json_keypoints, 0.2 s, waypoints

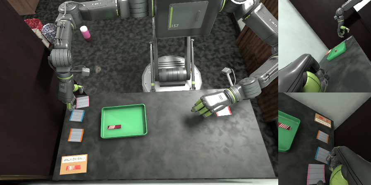R 436 -514 827, -13 6 -99, 93 -33 -14, 37, tips 15 11 112, 15 82 113, 6 44 74, -10 40 66, -21 39 59. L 502 5 818, 19 -57 -80, -25 76 -60, 0, tips 21 -44 80, 18 -48 125, 6 -43 74, -10 -40 67, -22 -39 60. Base. Camera 754 -172 1512, -45 -8 -89, 0 100 -9
{"right": {"points": [451.3, -520.7, 946.0, 409.7, -504.4, 831.2, 462.4, -523.2, 823.3], "thumb": [15.2, 11.4, 112.4], "index": [14.9, 82.3, 113.3], "middle": [6.3, 43.8, 74.4], "ring": [-9.7, 40.5, 65.9], "little": [-21.1, 39.0, 59.3]}, "left": {"points": [478.7, 73.0, 914.1, 499.3, 12.8, 811.9, 504.4, -2.4, 823.8], "thumb": [21.1, -43.9, 80.3], "index": [17.5, -48.0, 124.6], "middle": [5.9, -43.5, 74.2], "ring": [-9.9, -40.0, 66.5], "little": [-22.4, -38.5, 59.8]}, "base": [0.0, 0.0, 0.000]}

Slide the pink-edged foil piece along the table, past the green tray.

{"right": {"points": [444.3, -518.1, 942.5, 402.4, -501.6, 827.6, 455.5, -520.6, 819.7], "thumb": [14.7, 11.6, 112.7], "index": [15.6, 81.9, 113.3], "middle": [6.3, 43.8, 74.5], "ring": [-9.8, 40.3, 65.2], "little": [-21.3, 39.4, 58.9]}, "left": {"points": [478.8, 72.8, 914.0, 499.4, 12.5, 811.8, 504.4, -2.7, 823.7], "thumb": [21.0, -44.5, 80.2], "index": [17.6, -47.6, 124.8], "middle": [5.9, -43.5, 74.1], "ring": [-9.9, -40.0, 66.4], "little": [-22.4, -38.6, 59.7]}, "base": [0.0, -0.1, 0.000]}
